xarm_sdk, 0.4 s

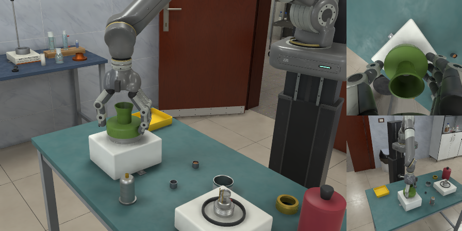R 582 -378 142, 1 0 -100, -50 87 -1, 115, tips 0 -68 177, 30 63 178, 0 70 178, -30 63 178. Camera 1353 362 627, -75 -53 -40, -59 81 2
arm.set_servo_cartesian([582.3, -378.3, 142.5, -179.7, 0.2, -150.0])
arm.set_gripper_position(640)
arm.move_thumb(0.0, -67.5, 176.5)
arm.move_index(30.3, 62.8, 178.4)
arm.move_middle(0.0, 70.4, 178.2)
arm.move_ring(-30.3, 62.7, 178.3)

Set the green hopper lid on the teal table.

arm.set_servo_cartesian([581.8, -379.3, 142.4, -179.8, 0.2, -150.5])
arm.set_gripper_position(685)
arm.move_thumb(0.0, -74.3, 176.5)
arm.move_index(30.3, 71.1, 178.3)
arm.move_middle(0.0, 71.6, 178.1)
arm.move_ring(-30.3, 71.4, 178.4)
